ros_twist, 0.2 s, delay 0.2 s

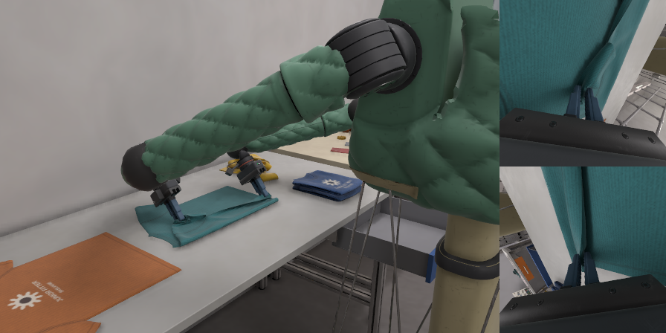R 671 -193 827, -64 0 -77, 77 0 -64, 8. L 753 158 827, -64 -1 -77, -77 0 64, 10. Base. Camera -353 1113 1473, 61 -73 -31, -77 -64 0

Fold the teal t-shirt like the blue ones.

right_twist: {linear: {x: 0.041, y: 0.002, z: 0.023}, angular: {x: 0.00, y: 0.00, z: 0.00}}
right_gripper: {position: 0.030}
left_twist: {linear: {x: 0.041, y: 0.001, z: 0.021}, angular: {x: 0.00, y: 0.00, z: 0.00}}
left_gripper: {position: 0.030}
cmd_vel: {linear: {x: 0.000, y: 0.000}, angular: {z: 0.00}}
